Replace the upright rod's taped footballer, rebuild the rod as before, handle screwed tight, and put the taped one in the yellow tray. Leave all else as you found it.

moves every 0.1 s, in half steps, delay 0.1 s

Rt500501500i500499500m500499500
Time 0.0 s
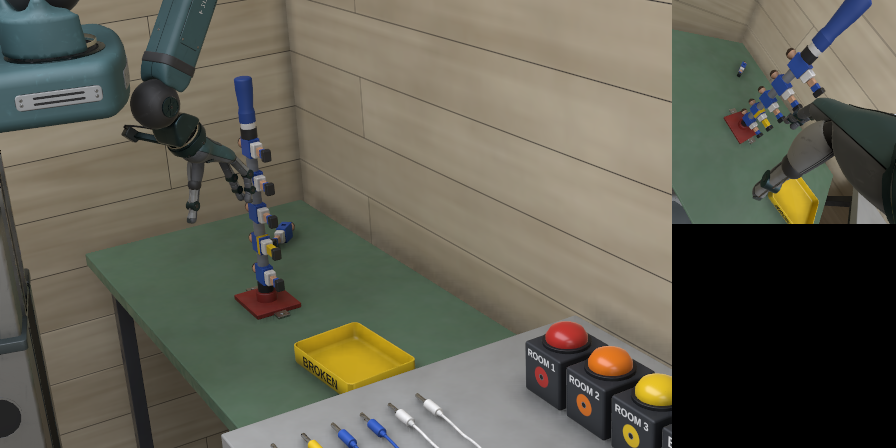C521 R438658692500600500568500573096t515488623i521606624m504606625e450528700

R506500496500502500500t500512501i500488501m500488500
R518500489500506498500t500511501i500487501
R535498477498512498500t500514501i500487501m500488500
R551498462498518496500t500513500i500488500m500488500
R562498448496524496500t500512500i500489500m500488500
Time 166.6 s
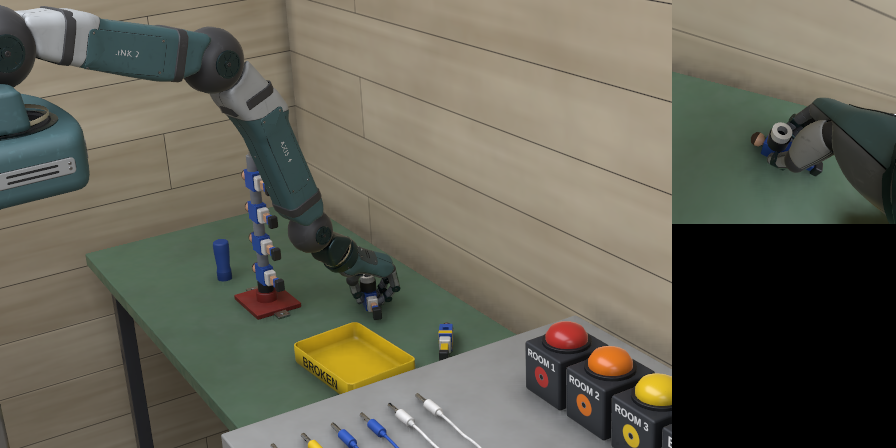C521 R499716715493591540599500517019t515529625i521562626m504563626e445590663

Rt501512496i499490497m500496498
Rt501517495i499489496m500495497
R500490500
R500474500t502517495i500489496m500494498
R498450500
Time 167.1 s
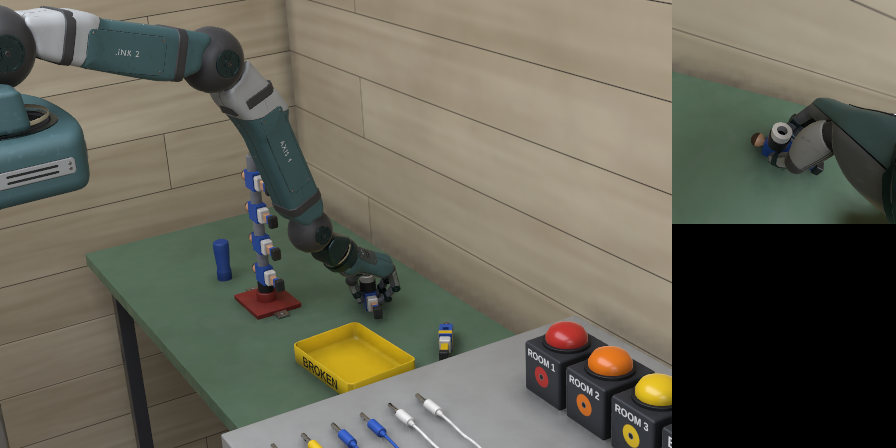C521 R499715715493591540599500517017t515529624i521561625m504562625e446587663

R496426502500498500500
R488410506
R478402511500496500500
R472400513500494500500
R468396515500494500500
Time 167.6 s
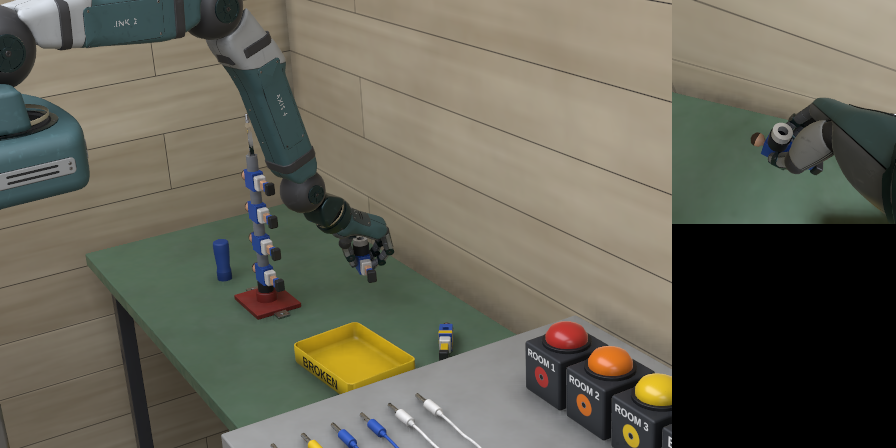C521 R497695716493591540598500519017t515529624i522561625m504562625e447567665

R466396515500494502500
R464396515498494502500
R464396515498494502500
R464394515500494500500
R464394515500494500500
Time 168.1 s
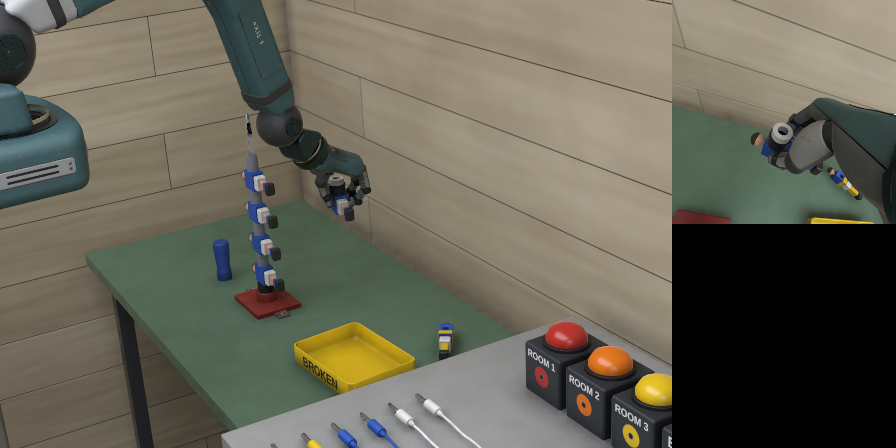C521 R487664720490591539597500524017t515529624i522561625m504562625e438534664

R464396513500494500500
R462396513500494500500
R458396515500492502500
R448404516498490502500
R437414516498488500500
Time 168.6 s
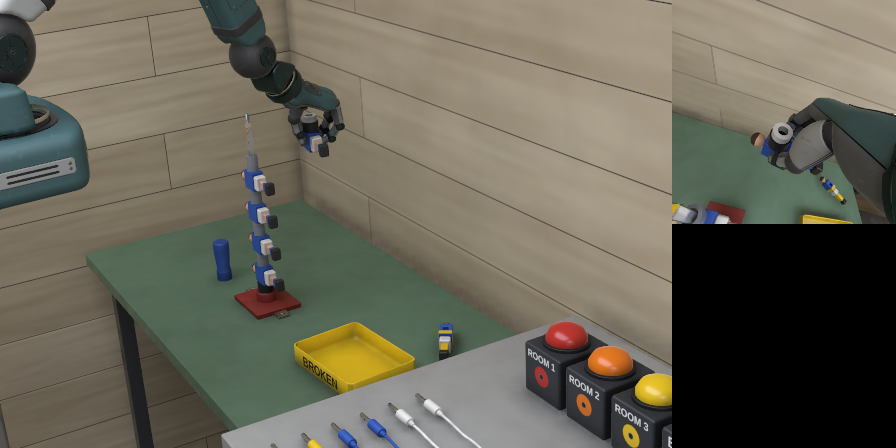C521 R477635723488591539595500530017t515529624i522561625m504562625e424511657

R425426519500486500500
R417438519500486500500
R420456515500486502500
R434478510500488502500
R456500507500492500500
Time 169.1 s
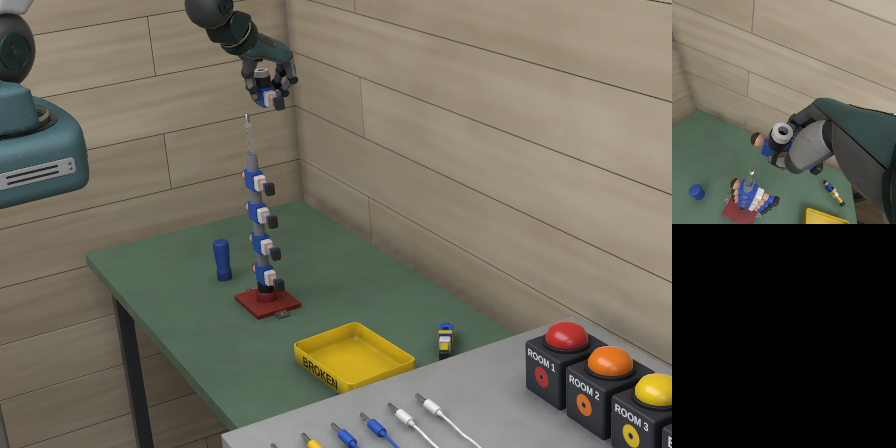C521 R458619726484592537591500541017t515529624i522561625m504562625e412500652

R476520507
R488524504500498502500
hold
hold
hold
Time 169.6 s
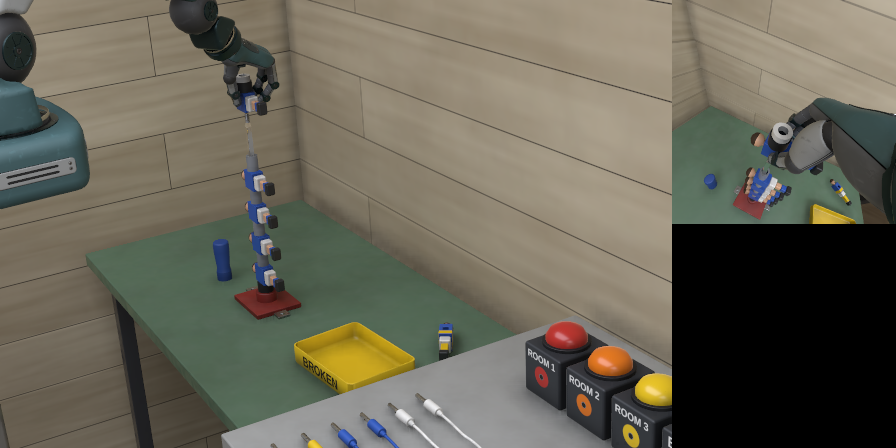C521 R452622727482592536589500545017t515529624i522561625m504562625e410501654

hold
R502506500
R502512498
R502516498500500500500
R500520500
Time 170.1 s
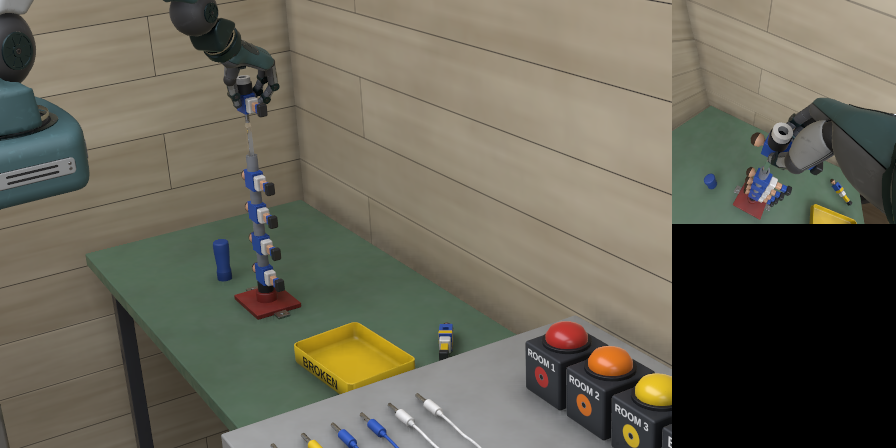C521 R452624727482592536589500545017t515529624i522561625m504562625e411502655

R500522500
R500524500t503517495
R500526500
R500526498
R500526498
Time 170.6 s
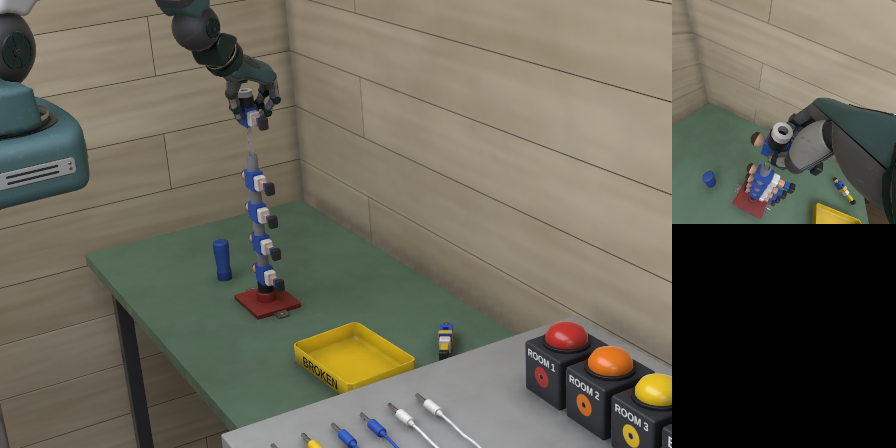C521 R452631727482592536589500545017t516529624i522561625m504561625e414506659

R500526500
R500526500
R502526500
R502526500
R500524498
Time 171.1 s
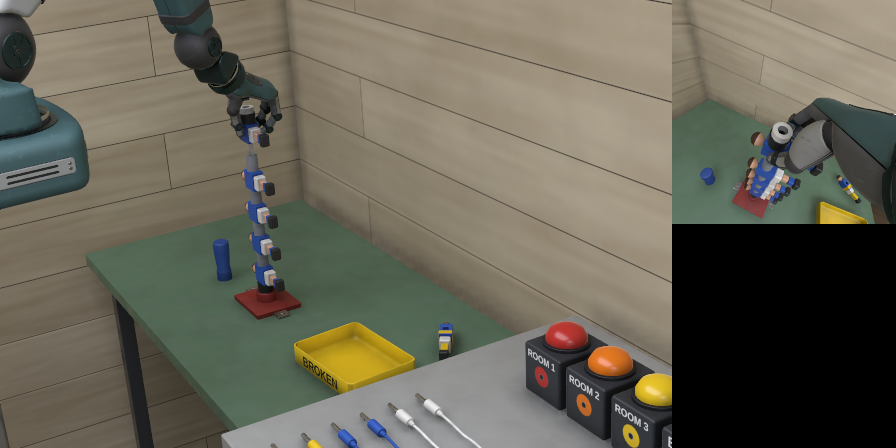C521 R452638727482592536589500545017t516529624i522561625m504561625e417511663

R500524498
R500522500
R500514500
hold
hold
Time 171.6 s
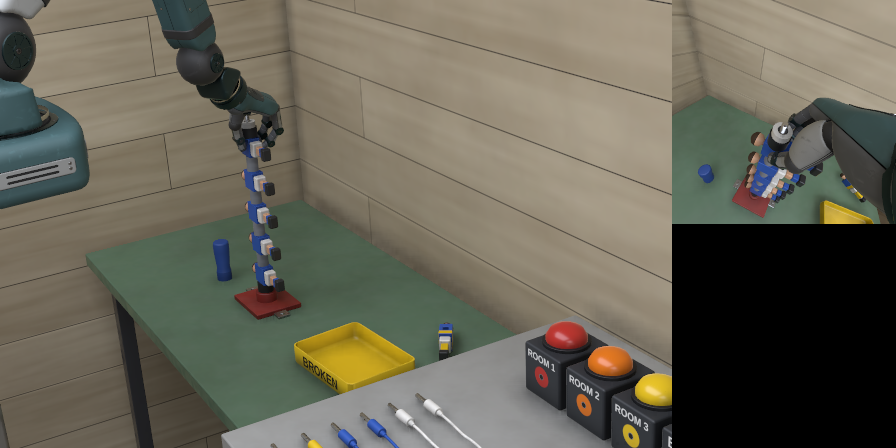C521 R452643727482592536589500545017t516529624i522561625m504561625e418515666

hold
Rt501509498i499494498m500497499
R500502500t500501500i500499500m500499500
Rt500498500i500502500m500502500
R502500498t500496500i500504500m500505500
R502500496t500490500i500512500m500512500
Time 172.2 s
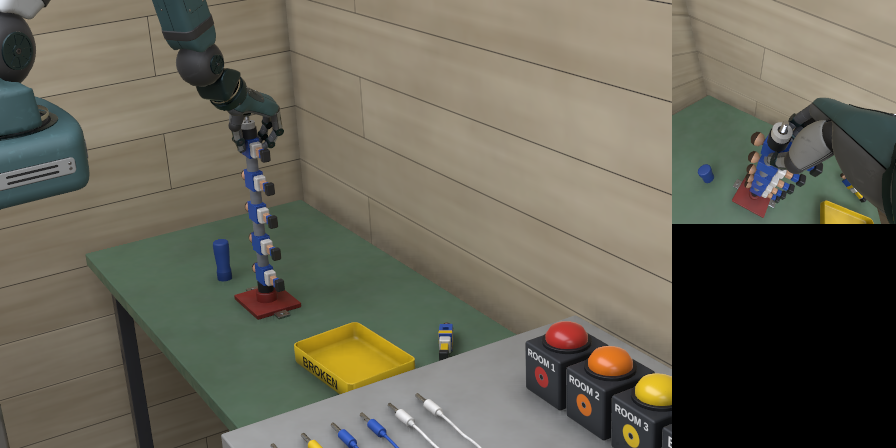C521 R452643727482592536589500545021t516527625i522562626m504563625e419515666

R504498494500502500500t500481500i500521500m500520500
R509494484500504500500t500486500i500517500m500516500
R517488467500508500500t500493500
R528482447500512500500i499502500m500502500
R534476437500514500500
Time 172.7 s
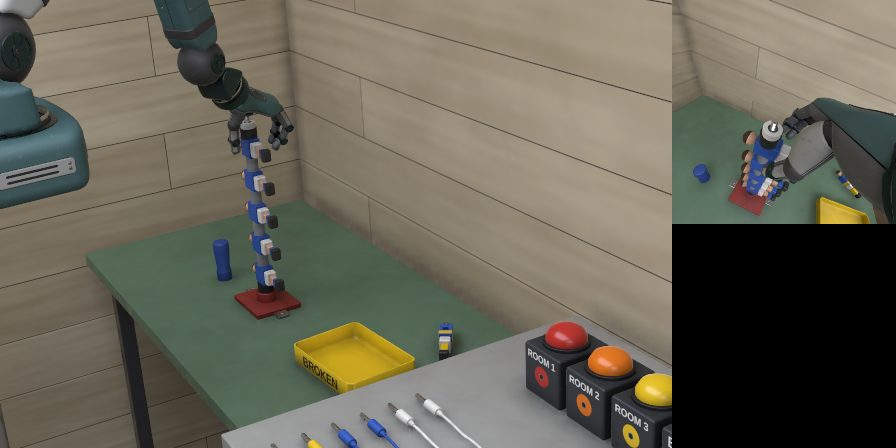C521 R455641722483591537591500541057t516511625i522583626m504582626e420512661

R526470445498510498500
R517464467496502496500
R502456506492490494500
R487448540490478492500
R476440565488470490500
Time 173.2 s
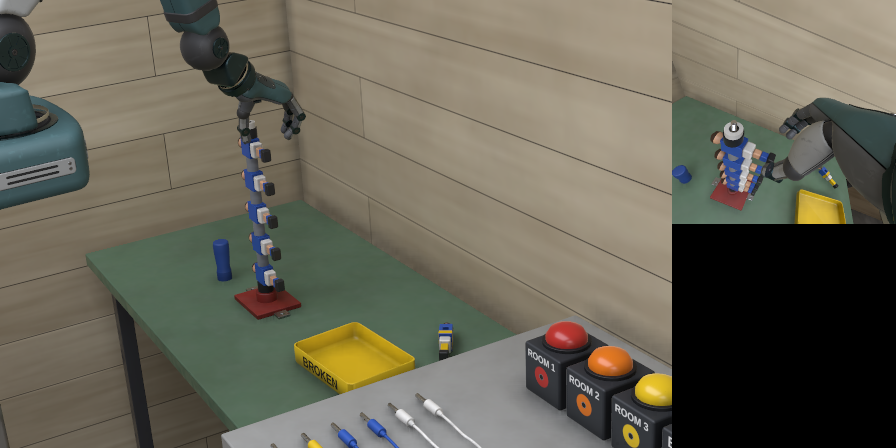C521 R459631715486593533591499541056t516511625i521582626m504582626e416504654

R467440581486464490500
R457462587486462488500
R453490588486460488500
R453532580488464488500
R456568569492468490500
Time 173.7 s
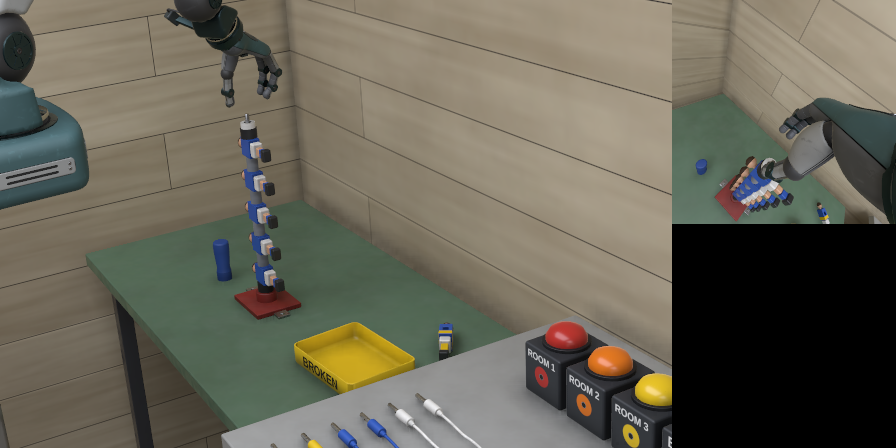C521 R451622734488598517574498567056t516511625i521582626m504582626e409503657

R462592555494474492500
R465604545494478494500
R467608541496482494500
R467610539498482494500
R467610537496482494500
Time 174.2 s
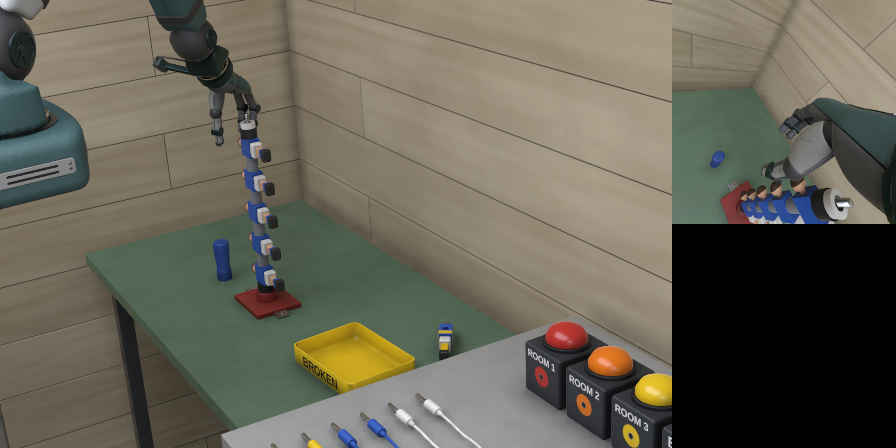C521 R440649749493600506554499584056t516511625i521582626m504582626e411526679

R467610537496480494500
R465608537496480492500
R465608535498482494500
R469606531498484494500
R475602525498486494500
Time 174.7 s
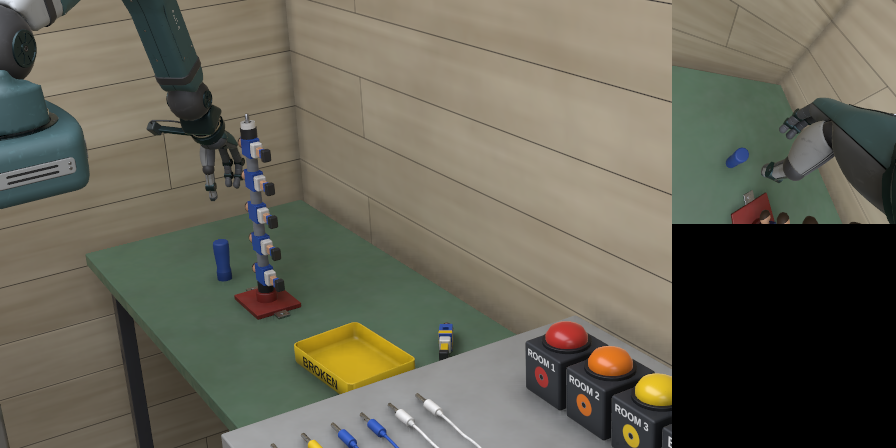C521 R431679759498600501538500593056t516511625i521582626m504582626e409553690

R484580513
R494552504
R498526500502500500500
hold
hold
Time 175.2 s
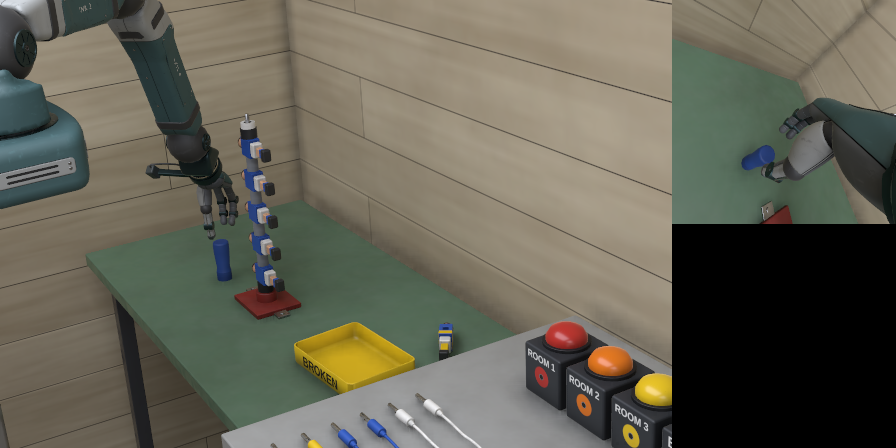C521 R428695762500600500533500595056t516511625i521582626m504582626e408565692

hold
R500518498
R498538496
R498548496
R500544500
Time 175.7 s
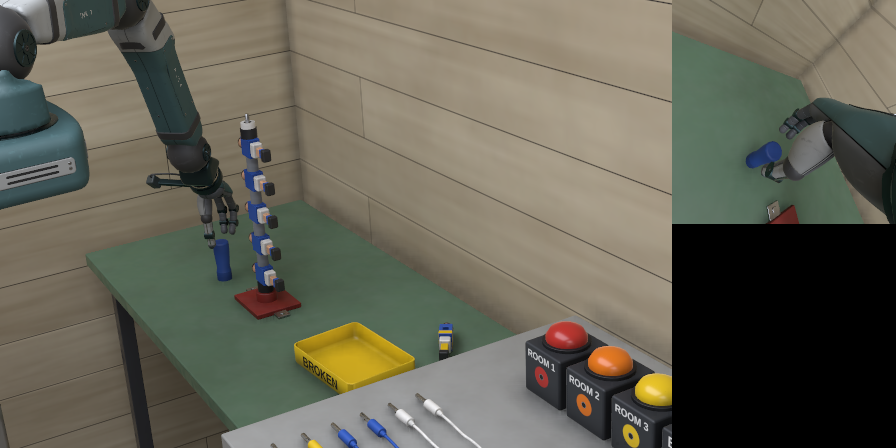C521 R428701762500600500533500595056t516511625i521582626m504582626e408572692

R500530500
R500514498
R500504500
R500502500
hold
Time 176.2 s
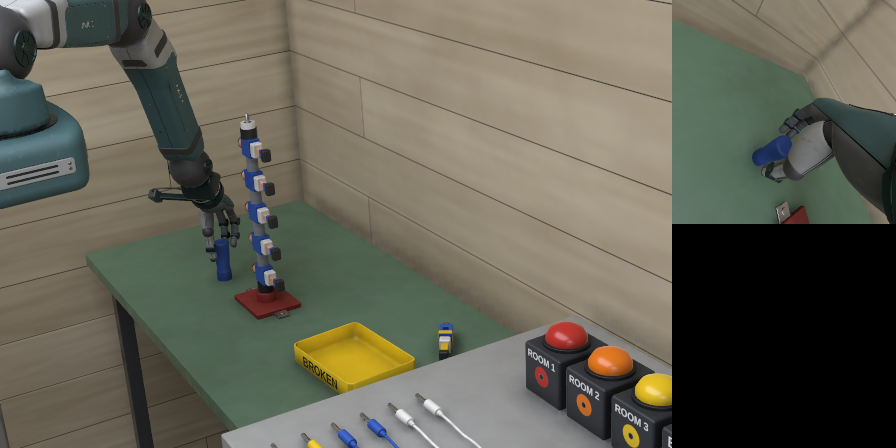C521 R428706762500600500533500595056t516511625i521582626m504582626e408576692

hold
Rt500505500i500495500m500494500
Rt500512500i500489500m500488500
Ri500488500m500488500
Rt499511499i500486499m500487499
Rt499512499i500486499m500487499
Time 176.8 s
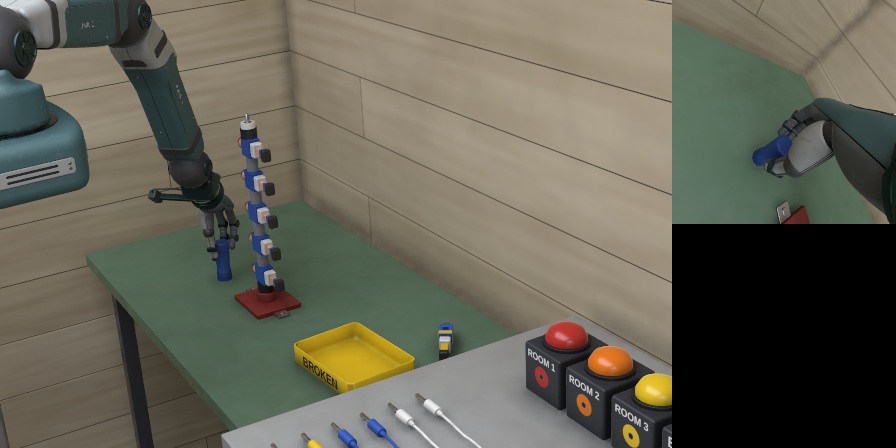C521 R428706762500600500533500595034t516521625i521571626m504571626e408577692

Rt500511500i500491500m500492500
Rt500501500i500499500m501500500
Rt501508497i500497498m501500498
Rt502514495i500492496m501497497
Rt502516495i500490497m500495498
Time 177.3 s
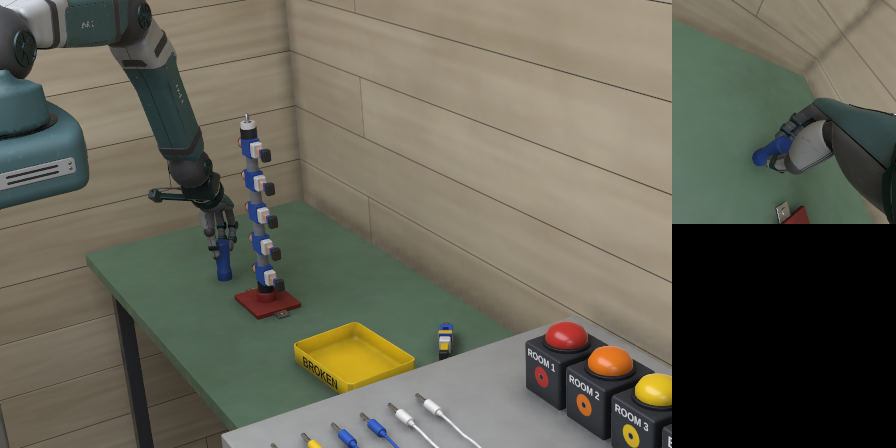C521 R428706762500600500533500595026t515525625i521566626m504566625e408577692

R500496500t501516496i499489497m500494498
R500482500
R502462500
R502440498
R504420496
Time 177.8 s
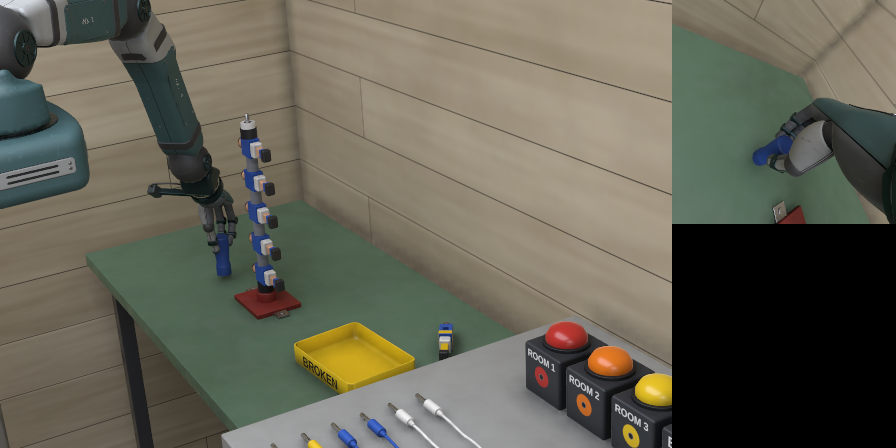C521 R428700762500600500533500594025t515526624i521565625m504565625e408569692

R508406492500502500500
R514400486
R517398481498504500500
R517396479498506502500
R517396479
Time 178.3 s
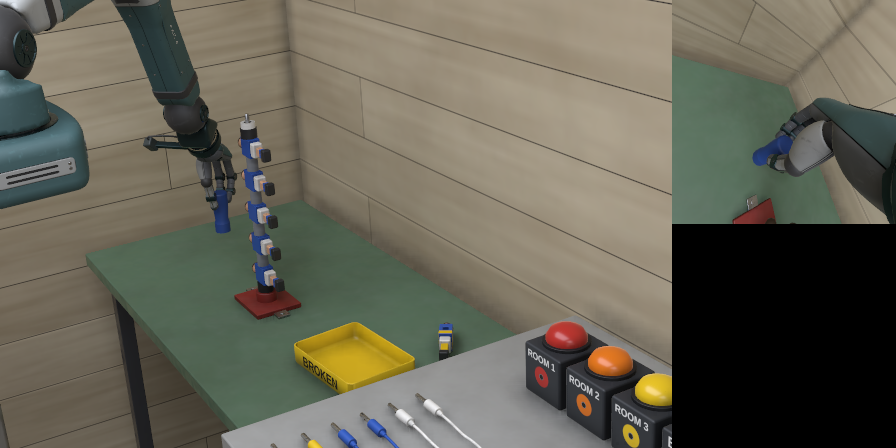C521 R431674758500600500535500594025t515525624i521565625m504565625e409542688

R519396477498504500500
R519394477500504500500
R519394479500504500500
R517396479498504500500
R517396477498504500500
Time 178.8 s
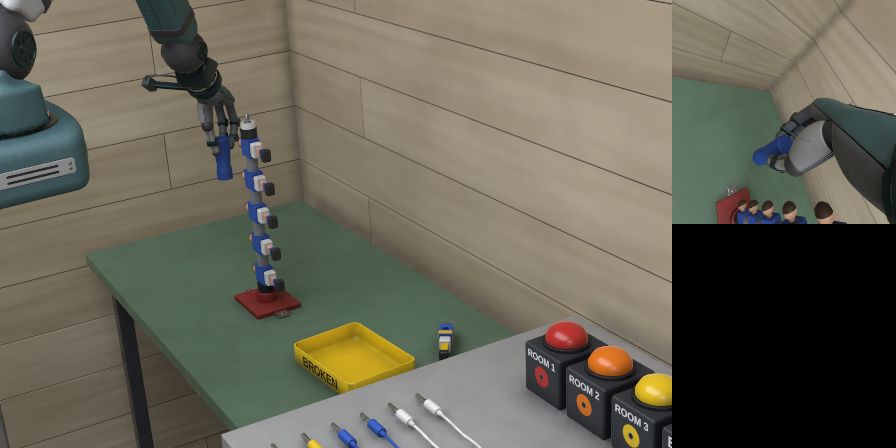C521 R436645752500600501539499592025t515525624i521565625m504565625e408519675

R517396477498506500500
R517398477
R523400471500506500500
R531408459500510500500
R538426441500512500500
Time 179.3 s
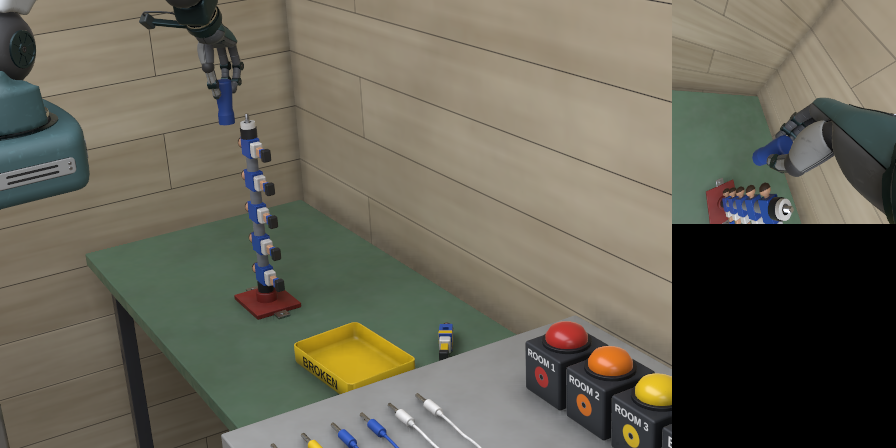C521 R441617745500600501544499590025t515526624i521565625m504565625e404502659

R544448431498514500500
R538472437498512500500
R528494451500510500500
R519514471500506500500
R510526488
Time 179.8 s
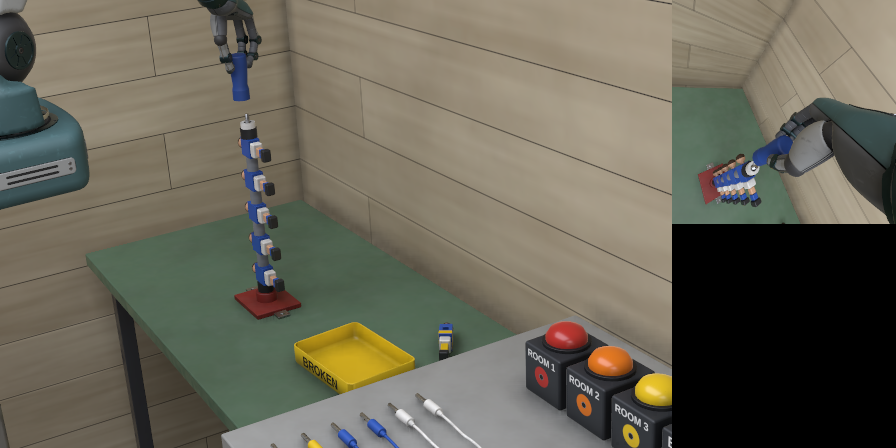C521 R450608730500600501553499585025t515526624i521565625m504565625e404496649

R506522494498502500500
hold
hold
hold
R500508500
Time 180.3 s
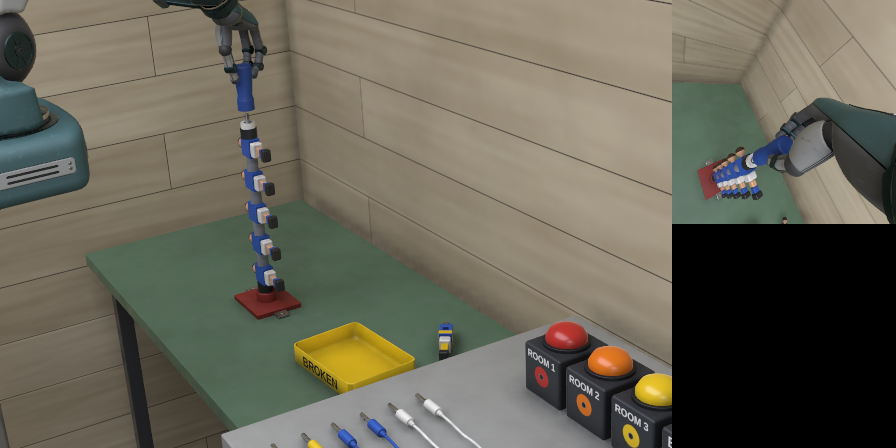C521 R451611729500600500554500584025t515526624i521565625m504565625e405497650

R500516500t502515496
R498522500500500500500
R498520500
R500512500
hold
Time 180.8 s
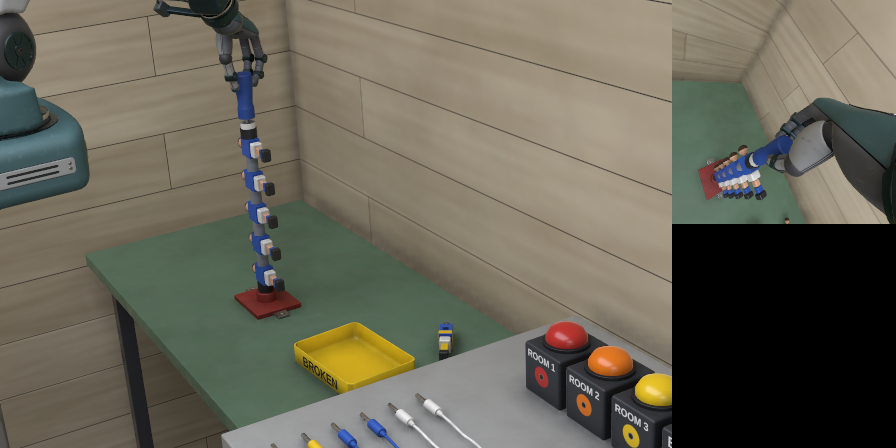C521 R451615729500600500554500584025t516525624i521565625m504565625e406498652

hold
Rt501508499i500495499m500497500
Rt499500500i500499500m500499500
Rt500498500i500502500m500502500
Rt500496500i500504500m500504500
Rt500490500i500512500m500513500
Rt500486500i500517500m500516500
Rt500491500i500512500
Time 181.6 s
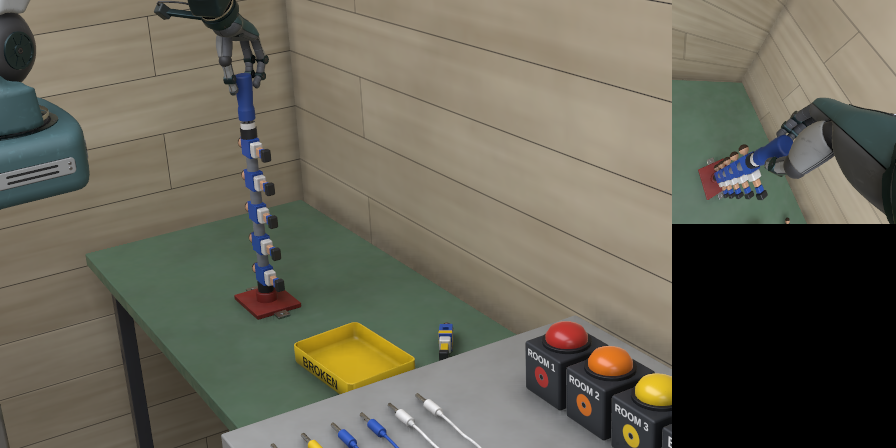C521 R451616729500600500554500584046t515515625i521577626m504576625e406498652

Rm500506500
hold
hold
R500500500498496498500
R500500500494486492500
R500500500484472489500
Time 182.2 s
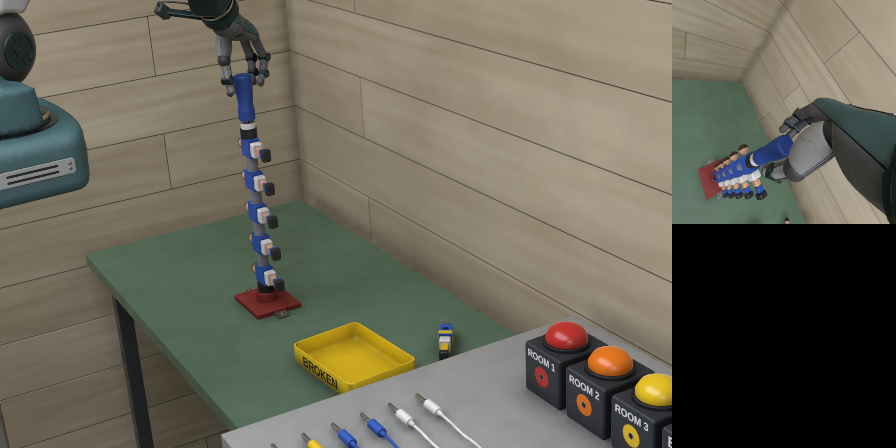C521 R451616729501600499552500586056t515511624i521582626m504582625e406499652

R500500502469456485500
R500500506458440487500
R498500508444428492500
R496502508438420500500
R494504506440416508500
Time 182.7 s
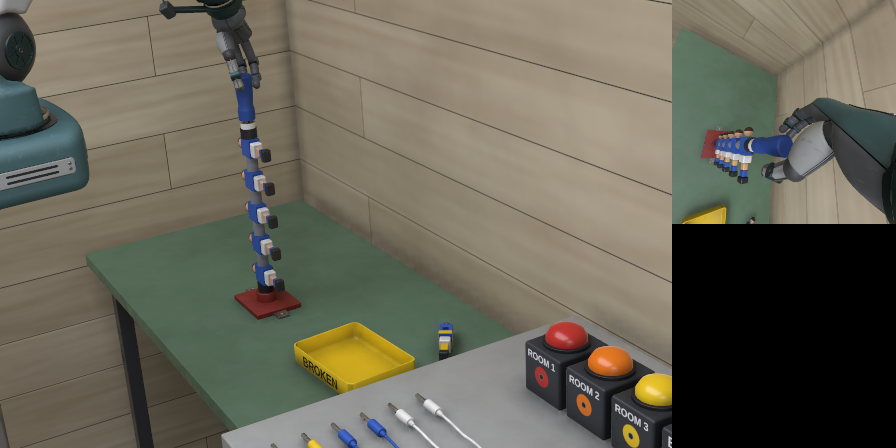C521 R451616729520592467503533594056t515511624i521582626m504582625e409505660

R492504502448412510500
R490504498462406509500
R490502494476402507500
R494500490488398502500
R496500488496396500500
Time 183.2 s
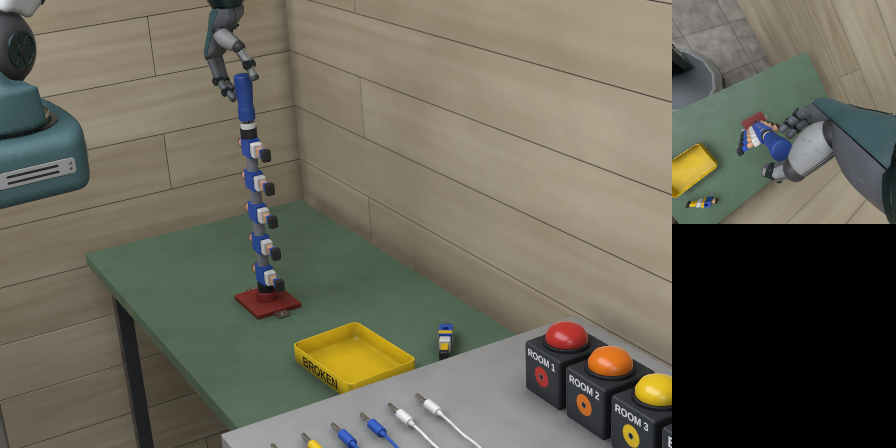C521 R450616729550580466434560545056t515511624i521582626m504582625e410512668

R498500488500396500500
R500500490500396500500
R504500490500398500500
R504500490500404500500
R506498492500414500500
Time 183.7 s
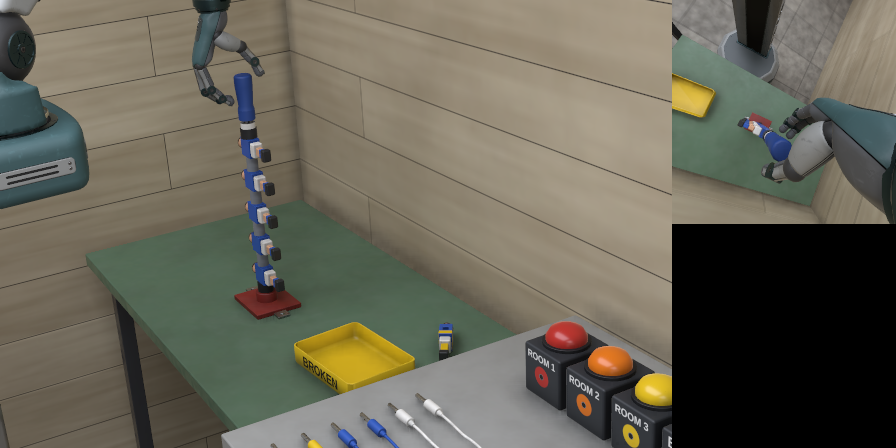C521 R450617728558580517424560477056t515511624i521582626m504582625e408507664

R504498494500434500500
R502500498500458500500
R502500500500478500500
R502500500500492500500
R500500500500498500500
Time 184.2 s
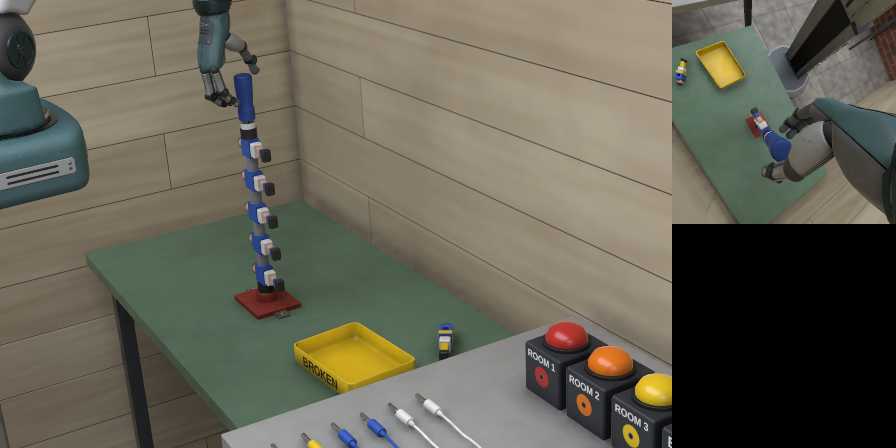C521 R451616728541580545446560441056t515511624i521582626m504582625e408505661

hold
hold
R502500498500496500500t500514500i500488500m500488500
hold
R498500500500524500500t500513500i500488500m500488500
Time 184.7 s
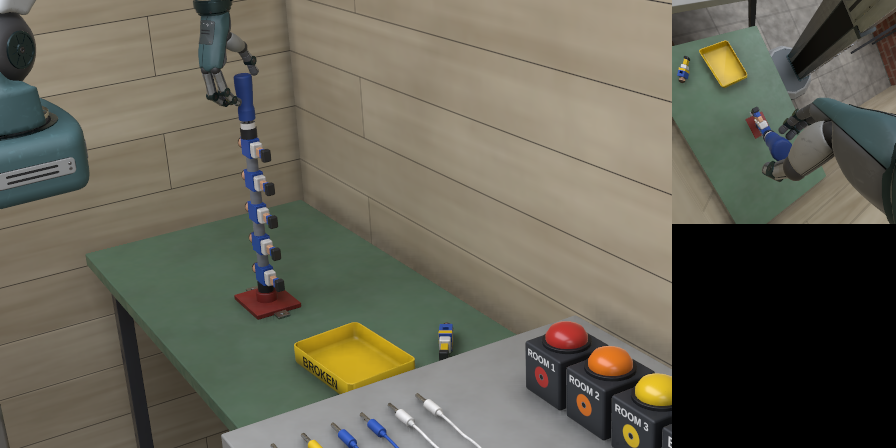C521 R451616728540580546448560440039t515520625i521574626m504574625e408505661

R494500504500560500500t500504500i500493500m500488500
R494500508500590500500t501503499i500497499m500499499
R496500512500608500500t501511497i499495498m500498498
R500500514500616500500t502518495i499492497m501497497
R500500514500618500500t502517496i499491498m501495498
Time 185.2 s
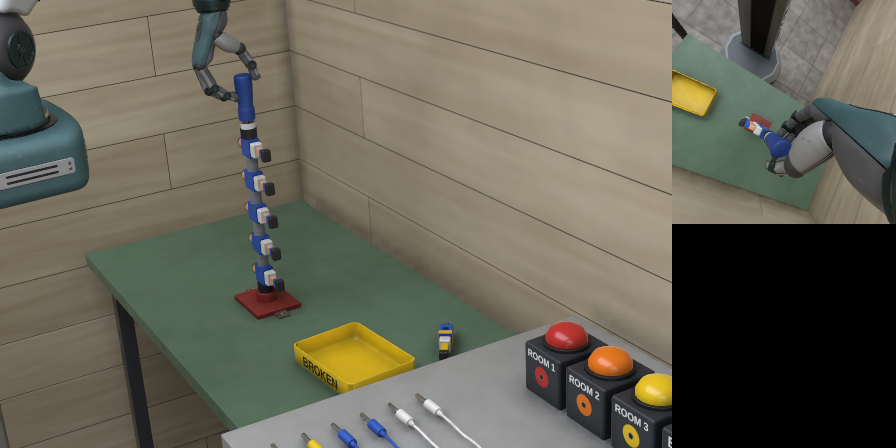C521 R450616728560580500420560499035t515522624i521572625m504573625e408509666

R502500512502616498500t501514497i499490498
R504500510502616498500
R506500510502618500500
R508500508500616500500
R510500506500616500500
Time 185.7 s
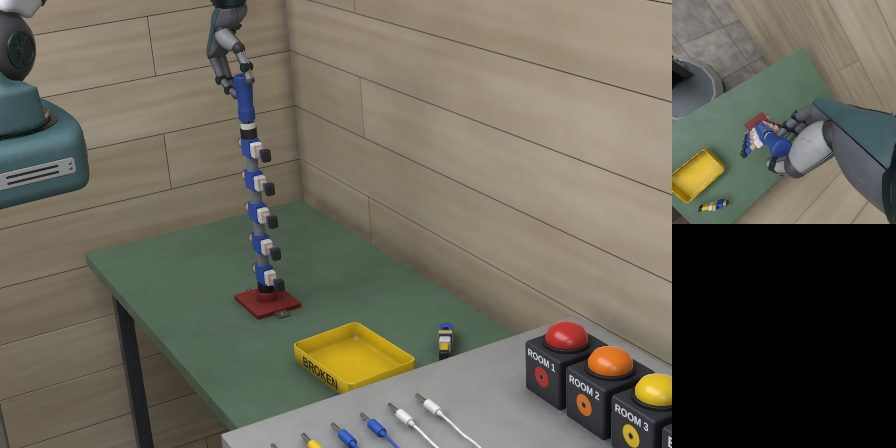C521 R450617729527580446463560571035t515522624i521571625m504573625e412515670

R512500504500618500500
R512500502500616500500
R512500498500616500500
R512500496500616500500
R510500494500616500500
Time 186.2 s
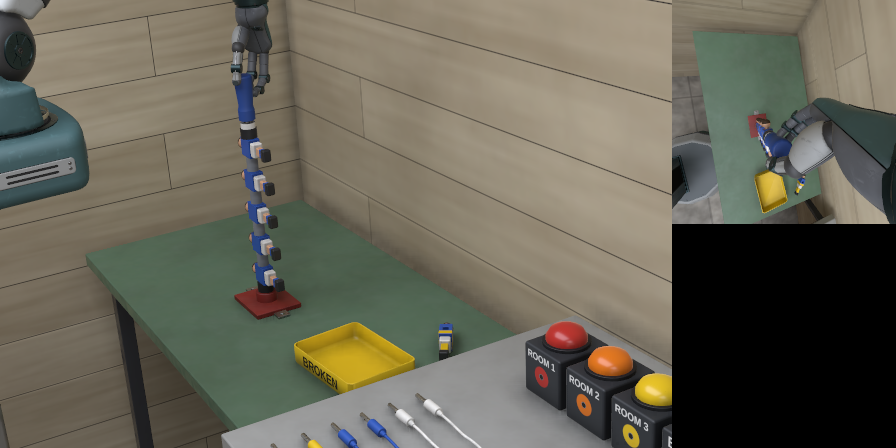C521 R451617729464580452548560564035t515522624i521571625m504572625e417516668

R508500492500616500500
R508500490498616502500
R504500488498616502500
R502500488500616500500
R500500488498618500500t503515497
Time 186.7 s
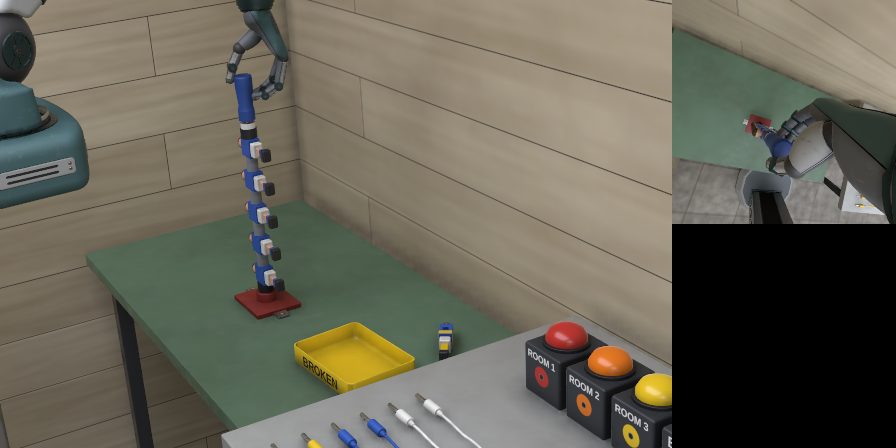C521 R451617729441580511579560487035t515522624i521571625m504572625e416510662

R496500488498618502500
R494500490498616502500
R492500492500616500500
R490500494500616500500
R490500496500614500500
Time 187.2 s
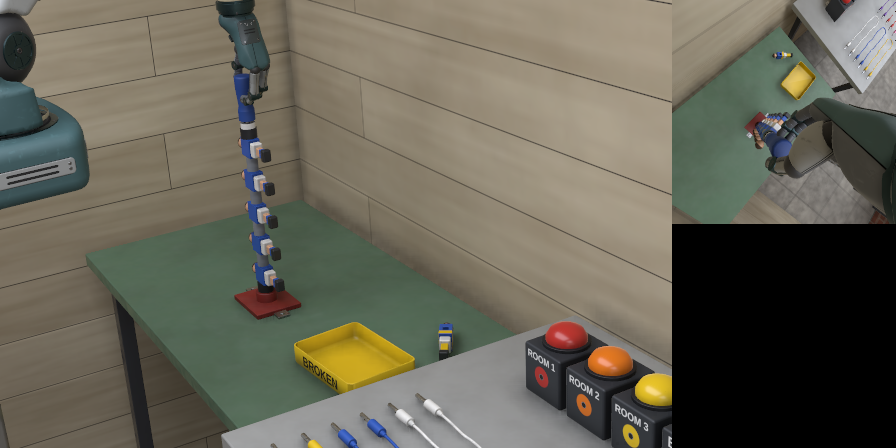C521 R451617728477580556531560427035t515522624i521571625m504572625e412505659

R490500498500600500500
R492500500500578500500
R496500500500544500500
R498500500500516500500
hold
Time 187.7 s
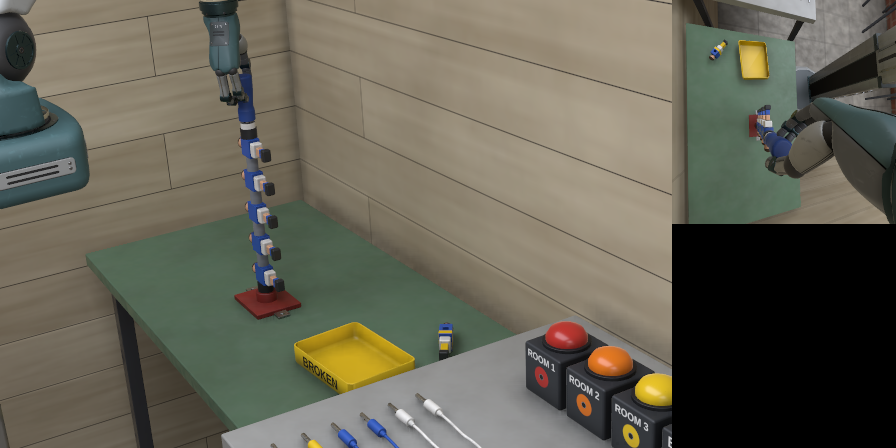C521 R451617728518580557476560423035t516522624i521571625m504572625e409504660

hold
R500500500502504500500t501511498i500493499m500496499
Rt500504500i500498500m500499500
R504500500502474500500t500499500i500501500m500501500
R508500500502438500500t500497500i500503500m500504500
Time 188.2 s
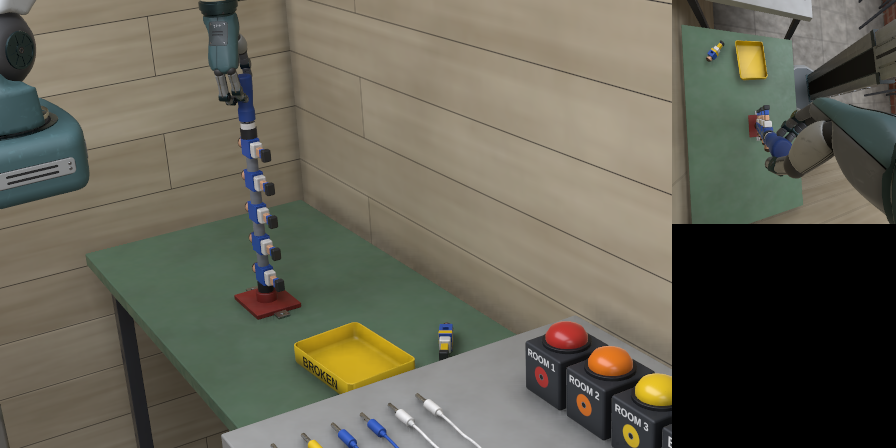C521 R451617728514580558481560422037t516521624i522572625m504572625e409504660

R510500500502410500500t500495500i500505500m500506500
R510500502500392500500t499494500i500507500m500506500
R510500506500386500500
R510500508500384500500i499503500
R508500508500384500500t500499500
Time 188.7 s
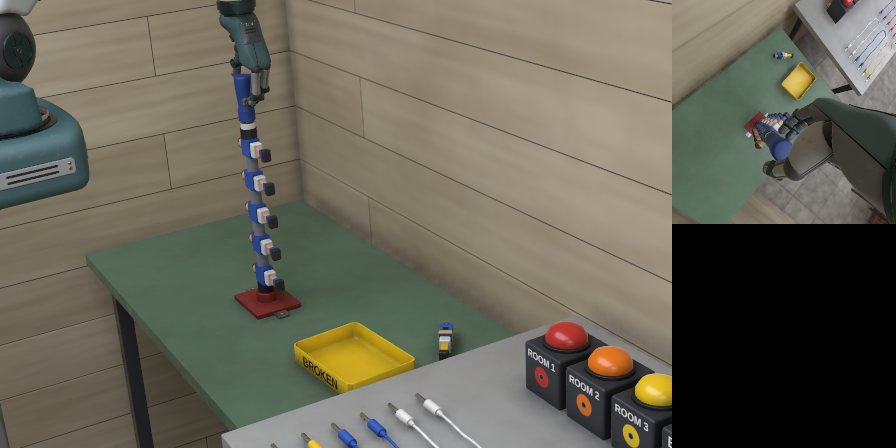C521 R452617728459580544554560441050t515514624i521580625m504579625e413507660

R506500510502382500500
R502498512502384500500
R498500512500384500500
R496500512500384500500
R496500510500384500500
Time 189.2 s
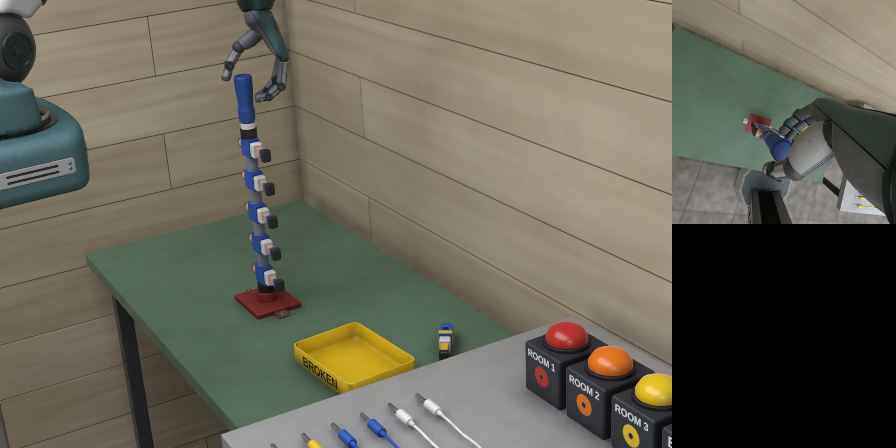C521 R451617729442580483577560522051t515514624i521580625m504579625e417513665

R492500508500382500500
R490500506502384500500
R490500504502384500500
R488500502500382500500
R488500500500384500500
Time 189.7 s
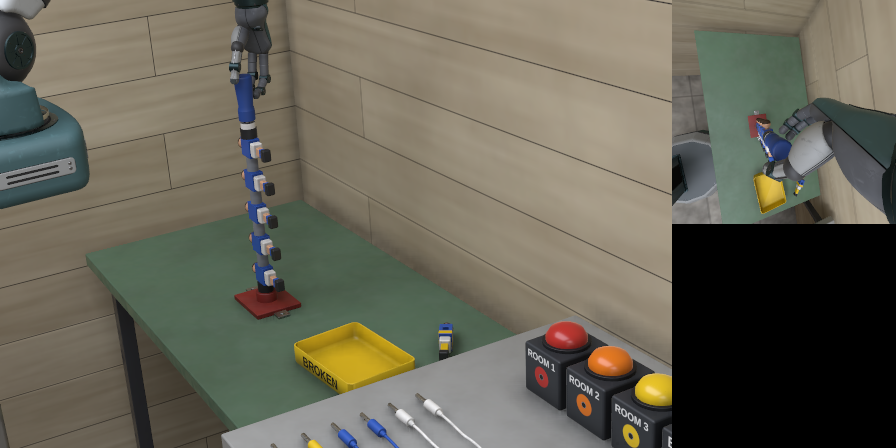C521 R451617729490580441514560579051t515514624i521580625m504579625e415516669

R488500498500384500500
R490498494500384500500
R492498492500384500500
R494500490500384500500
R494500488500384500500
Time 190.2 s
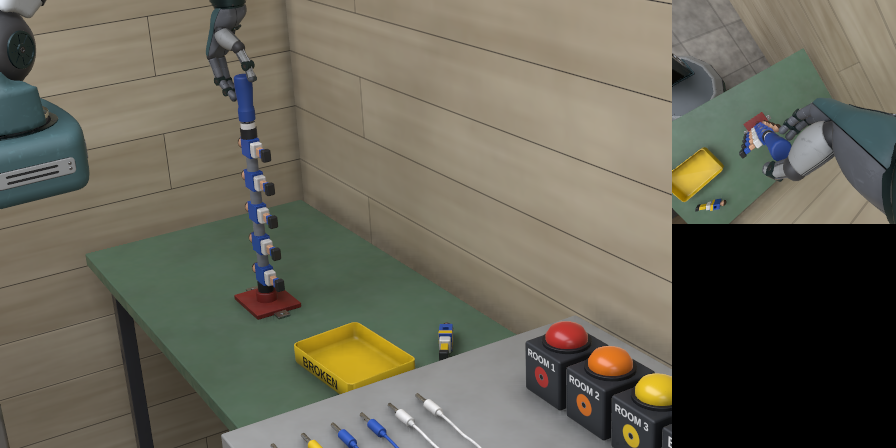C521 R450617729549580465436560548051t515514624i521580625m504579625e410513669

R496498488500384500500
R500500488498384500500
R504500488498384500500
R506500488500386500500
R506500492500402500500
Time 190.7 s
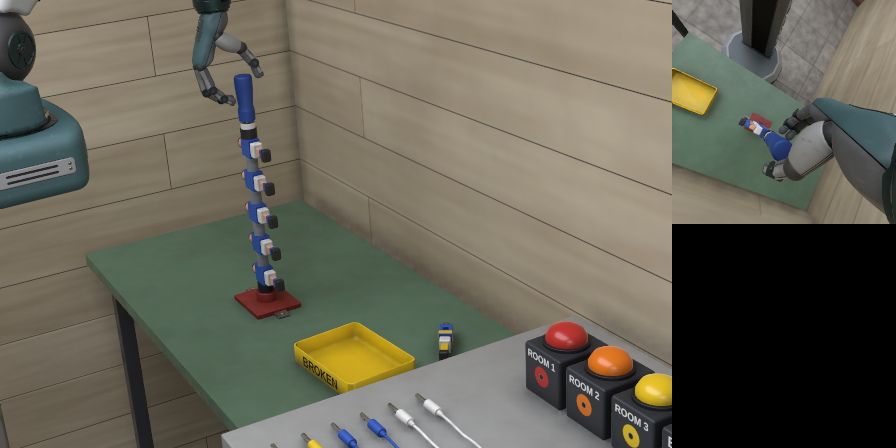C521 R451617728554580527429560465051t515514624i521580625m504579625e407506663

R504500494500422500500
R502500498500454500500
hold
hold
hold
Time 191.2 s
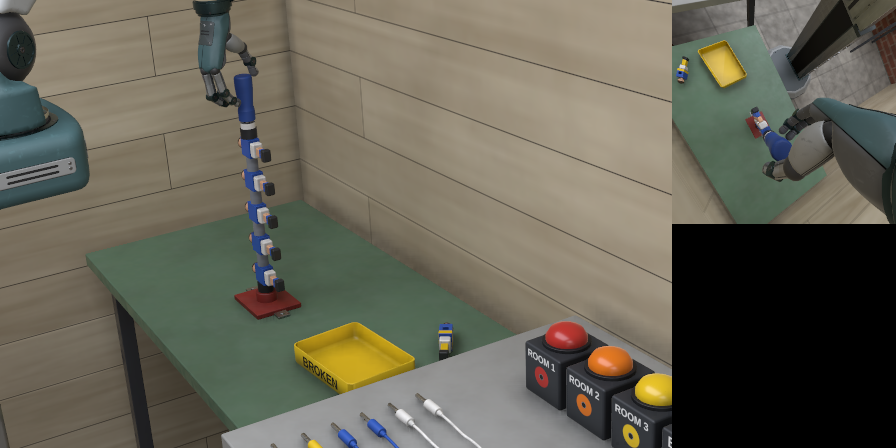C521 R450617728540580545447560441051t515514624i521580625m504579625e408505661

R502500498500496500500t500512500i500488500m500489500
hold
R500500502500524500500t500512500i500488500m500488500
R496500506500560500500t500500499i500498500m500497500
R494500510500590500500t501506499i500496499m500498499
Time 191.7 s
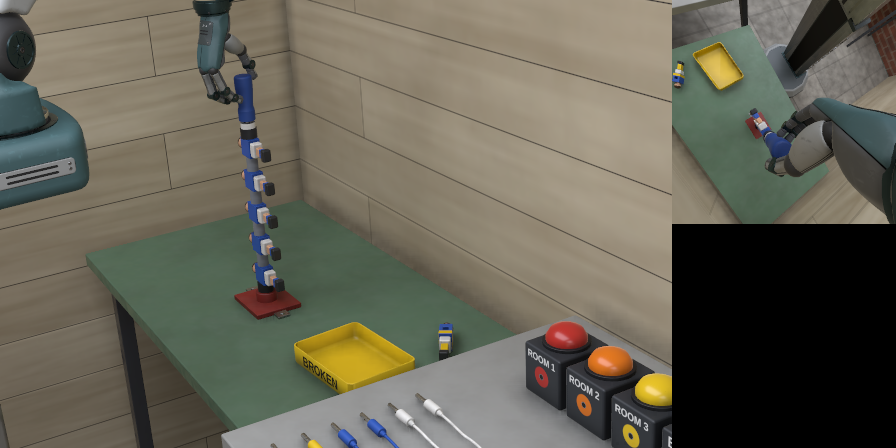C521 R450617728548580536436560452037t515520625i521572626m504571626e408506662

R496500512500610500500t502513497i500492498m500497498
R498500512500616500500t502517496i500489497m500495498
R500500512502618500500
R502500512502618498500t502516497i499488497m501493498
R506500512502616500500
